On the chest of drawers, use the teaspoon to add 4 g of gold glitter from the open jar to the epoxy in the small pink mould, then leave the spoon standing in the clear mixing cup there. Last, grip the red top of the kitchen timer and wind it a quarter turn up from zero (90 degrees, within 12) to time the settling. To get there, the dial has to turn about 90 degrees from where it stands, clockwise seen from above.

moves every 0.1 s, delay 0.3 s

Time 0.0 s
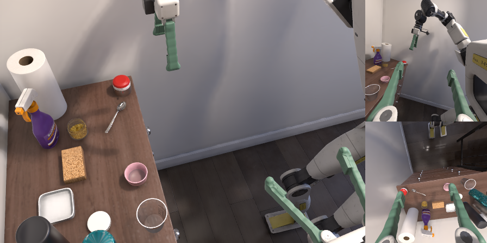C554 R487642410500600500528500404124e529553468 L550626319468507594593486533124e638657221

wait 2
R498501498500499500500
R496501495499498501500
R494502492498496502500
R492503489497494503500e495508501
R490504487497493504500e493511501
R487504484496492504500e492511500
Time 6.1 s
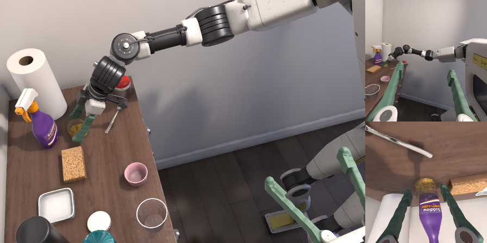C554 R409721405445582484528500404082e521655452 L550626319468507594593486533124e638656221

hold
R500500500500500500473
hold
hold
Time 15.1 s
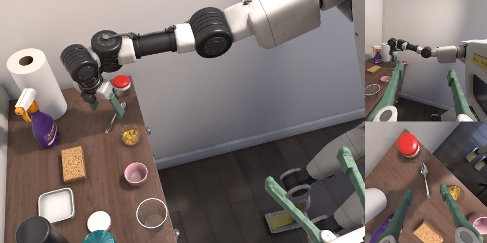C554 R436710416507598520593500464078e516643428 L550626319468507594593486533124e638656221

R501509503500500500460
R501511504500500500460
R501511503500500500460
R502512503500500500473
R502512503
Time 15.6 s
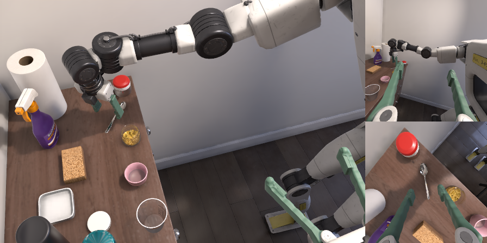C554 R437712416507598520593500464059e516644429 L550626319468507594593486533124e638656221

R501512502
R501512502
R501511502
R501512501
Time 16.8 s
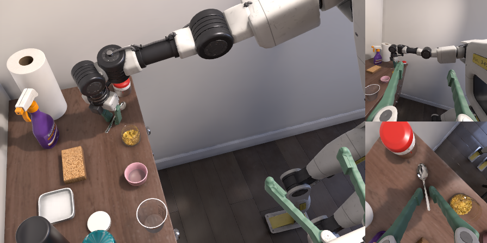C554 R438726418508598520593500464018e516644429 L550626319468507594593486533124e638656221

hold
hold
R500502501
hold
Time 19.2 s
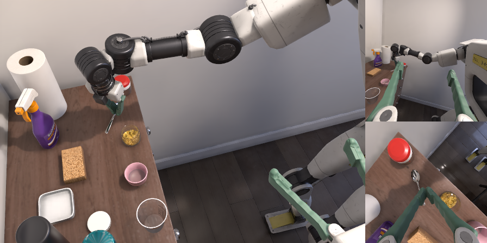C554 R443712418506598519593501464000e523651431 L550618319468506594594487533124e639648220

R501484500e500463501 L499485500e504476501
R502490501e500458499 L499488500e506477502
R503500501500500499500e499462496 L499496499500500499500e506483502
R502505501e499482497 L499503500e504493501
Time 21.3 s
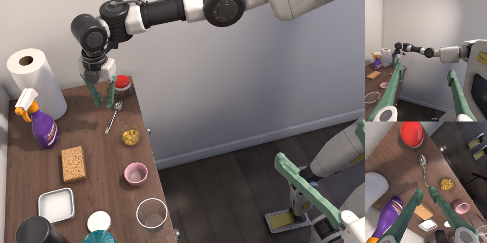C554 R436700414497600492597500475018e522623437 L550607319468507594593485533124e642629220

R497513500e498536498 L500515500e499519495
R497504499499500501500e498523498 L502508501500500501500e499512496
R498497499e499508500 L502500501500500501500
R498495499500500501500e499498500
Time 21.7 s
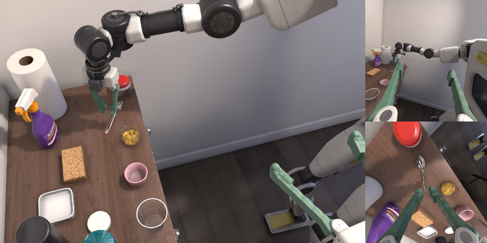C554 R437709414499600492597499475018e522635437 L549615318468507594593484533124e642636219

R500500500
hold
hold
R501507502
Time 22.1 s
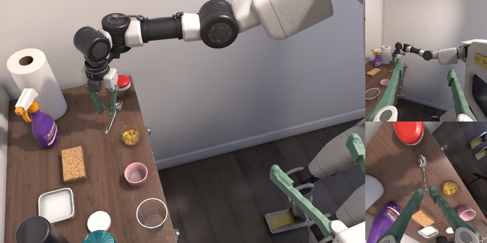C554 R436709413497600491597500475018e521641436 L550616319468507594593486533124e642639218

R502514505
R502519506
R501519505500501500500
R502521505
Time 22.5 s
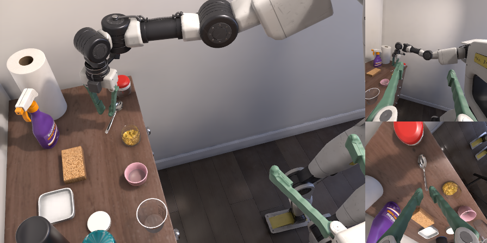C554 R436711414497600492597500475018e521641437 L550617319468507594593485533124e642639218

R501521505
R501518503
R500514501
R500511500
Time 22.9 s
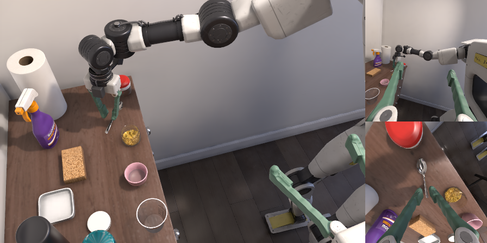C554 R437719416498600492597500474018e522642439 L550617319468507594593485533124e642639218

R500508500
hold
hold
hold
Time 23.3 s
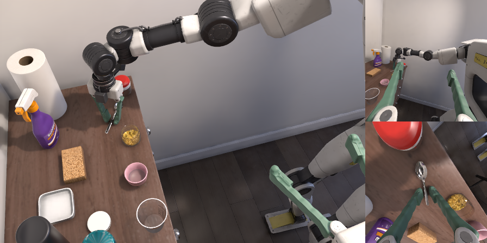C554 R437726417498600492597500475018e521642439 L550617319468507594593485533124e642639218

R500503500
R500504500
hold
hold
R500504500500500499491
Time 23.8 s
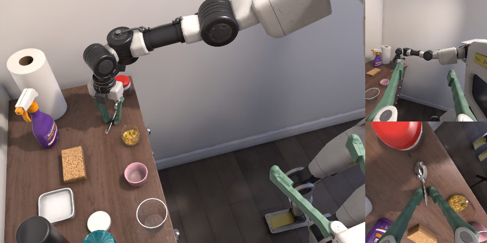C554 R437726417498600492597500474018e521642439 L550617319468507594593485533124e642639218

R500504500500500500491
R500504500499500500491
R500504500499500500486
R500504500500500500500 L499500500
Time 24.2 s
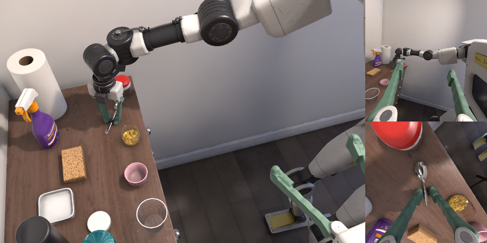C554 R437726417498600492597500474018e521641439 L550617319468507594593485533124e642639218

hold
hold
hold
hold
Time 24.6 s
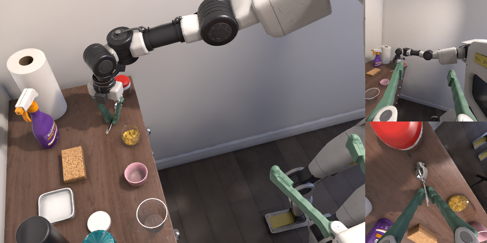C554 R437727417498600491597500474006e521641439 L550617319468507594593485533124e642639218

hold
R501494499
R501483496499499500500
R502468488495496501500
R506459481492494501500
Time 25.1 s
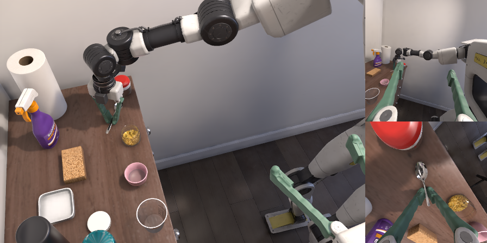C554 R437727417498600491597500474005e521641439 L550617319468507594593485533124e642639218

R510457473488491501500
R514460467485487501500
R518468466482485501500e496489485
R521473465481484500500e488477497
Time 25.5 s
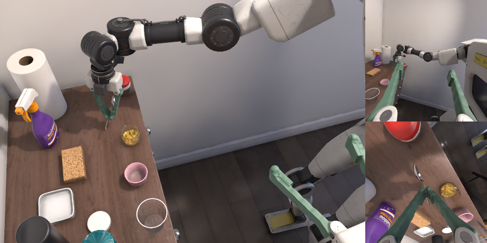C554 R438712411496598483598500481001e523645438 L550617319468507594593485533124e642639218

R522478467480483498500
R523484471481483497500
R524490475481484496500e493488514
R525497479481485496500e497496517
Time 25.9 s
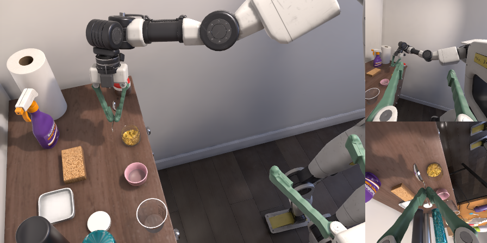C554 R446698396500590457600501503001e522643431 L550617319468507594593485533124e642639218

R521505485485487497500
R513512493491492498500
R506512497496497499500
hold
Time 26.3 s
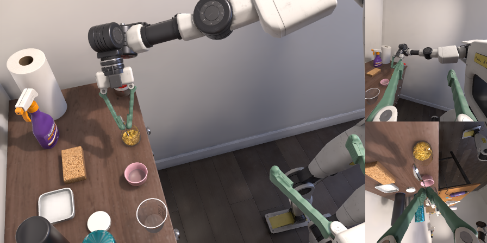C554 R457696386518575436596500526001e519637437 L550617319468507594593485533124e642639218

R500501500
R500500500500500500500
hold
hold
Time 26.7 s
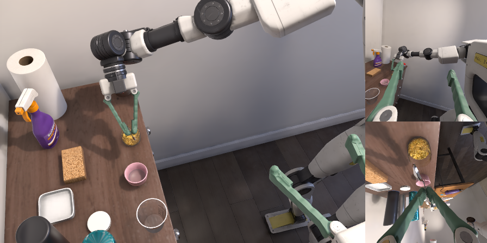C554 R459700385522571433595500531001e520639440 L550617319468507594593485533124e642639218

R501494500501498500500
R503488500503494499500
R506487502507487499500
R509492503510482499500
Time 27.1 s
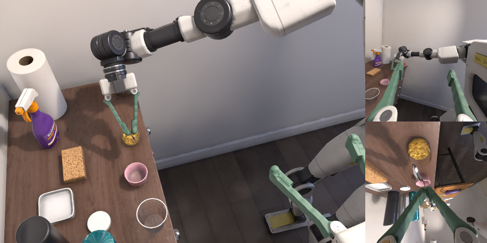C554 R460699385522571433595500532001e520639440 L550617319468507594593485533124e642639218

R509496504511479500500
R508500506511478501500
R506502508512478502500
R505504510512479503500
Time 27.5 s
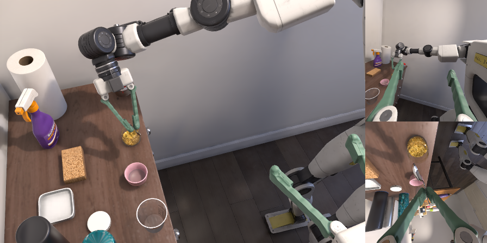C554 R463695386537577447586494551001e517631439 L550617319468507594593485533124e642639218

R503505510511479504500
R502506512511478504500
R500508514511478505500
R498509516511478506500
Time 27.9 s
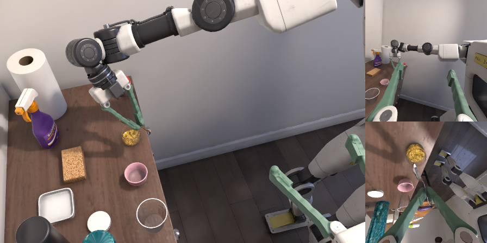C554 R466696390548584475565485575001e516626430 L550617319468507594593485533124e642639218

R496509517510478506500
R494509519509478506500
R492510521509478507500
R489512522508478508500
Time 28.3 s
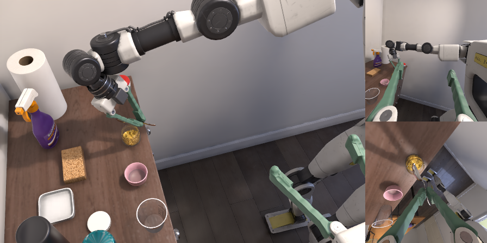C554 R466699395546589501542477588001e517623423 L550617319468507594593485533124e642639218

R486513523507479508500
R482513524507479508500e503515507
R477514526506479509500e502512510
R474517526505479510500e503516515
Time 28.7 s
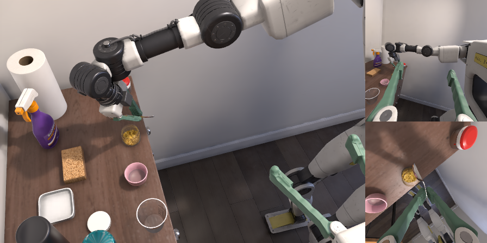C554 R461704405528591530510467594001e518627420 L550617319468507594593485533124e642639218

R471519525504480510500
R472522523503482508500
R475521518502487506500
R482521511501492505500
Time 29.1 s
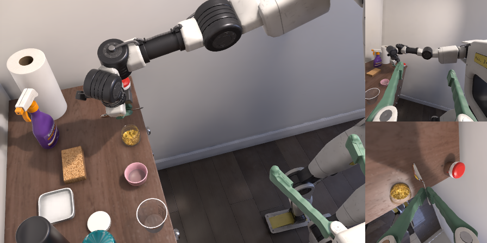C554 R452710415507590542488459590001e520634425 L550617319468507594593485533124e642638218

R490516505
R496512501499499502500
R499509500
R500508500
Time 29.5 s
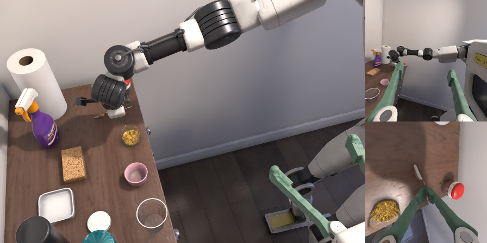C554 R442720424490588546474453584001e520638430 L550617319468507594593485533124e642639218

R499505500
hold
hold
hold
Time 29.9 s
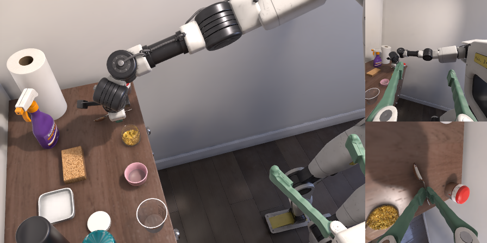C554 R441725424488589545474454585001e521639430 L550617319468507594593485533124e642639218

R501500500500500500511
hold
R500500500
hold
hold
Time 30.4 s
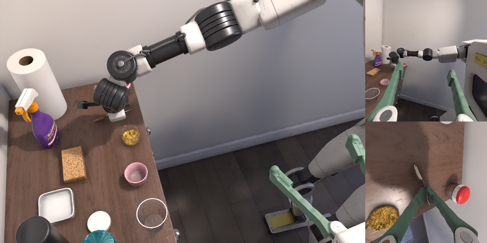C554 R441725424488589545474454585001e521639430 L550617319468507594593485533124e642639218

hold
R499496500e500495499 L500496500500500501500
R498486499e499479493 L501488500e501488500
R497476498500500501500e500463488 L501480500500500501500e502479501
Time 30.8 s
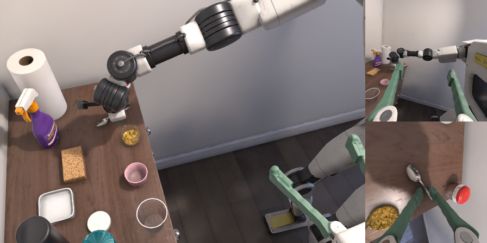C554 R441725424488589545474453585017e521639430 L550617319468507594593485533124e642639218

R498474499e504459487 L501477500e502475502
R501480500e508467487 L501481500e503476503
R503492501e511481490 L499489500e504481503
R504503501500499499500e509497495 L498499500500500499500e502491502
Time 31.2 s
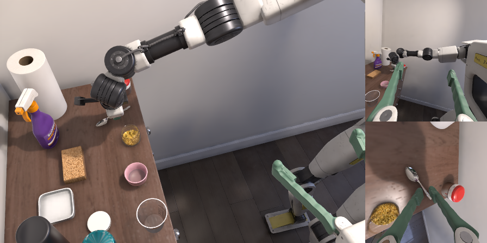C554 R440718424487588545474453585017e521630427 L550611319468506594594487533124e642634218

R503507501e504505499
Re500505500 L499501500500500499500
L500498500
hold
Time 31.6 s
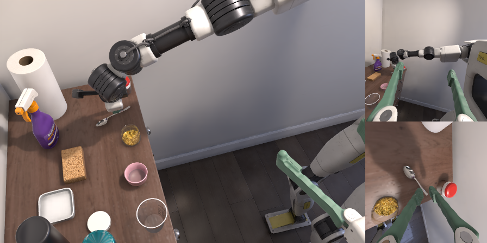C554 R441713424488589545474454585017e525621423 L550606319468506594594486533124e644626219

hold
R499500500497498501500
R499501500495496501500
R499501501491493502500
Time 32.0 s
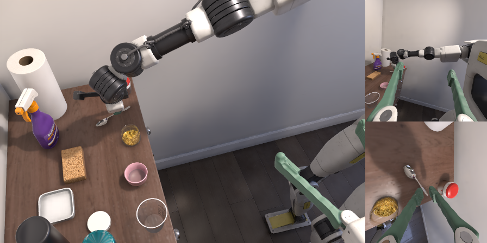C554 R441714424488589545473454584017e525622423 L549607319468507595593486533124e643626219

R499500501487491503500
R499500503484489503500
R499499502482487503500
R499499501481486504500e514523546
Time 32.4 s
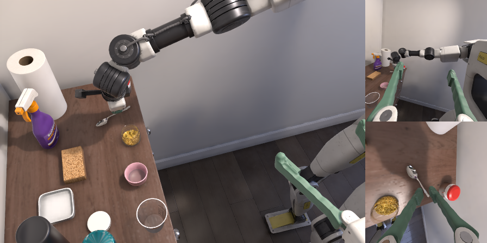C554 R441714423483591537469459586017e524626432 L549606319468507594593486533124e643626219

R498499500481485504500
R499499501481485504500
R498497500482487504500
R499498500485489504500
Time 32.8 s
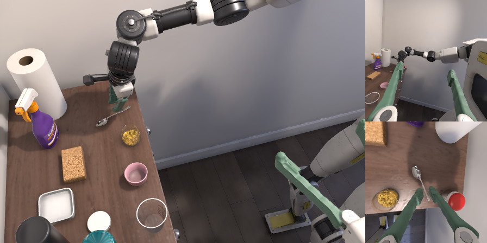C554 R440714424473596509454478586017e529636453 L550606319468507594593486533124e643626219

R499498500489492503500
R499499500493495501500
hold
hold
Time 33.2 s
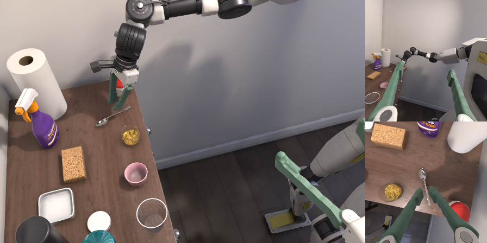C554 R440714424468593480438496579017e534640467 L550606319468507594593486533124e643626219

hold
R499506500
R498513499
R497517497500499501500
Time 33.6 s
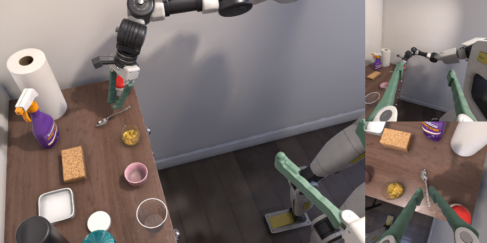C554 R440713424468591473435500576017e535640469 L549606319468507594593486533124e643626219

R497519498
R498517499
R499513499
R500510500
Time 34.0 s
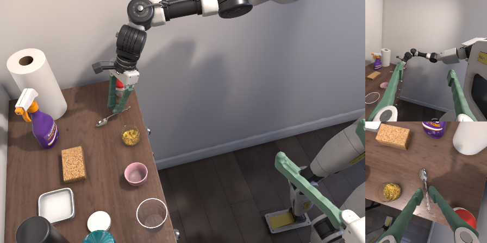C554 R439719423468591473434500575017e534640467 L549606319468507594593486533124e643626219

R500507500
R500503500
R500501500
hold
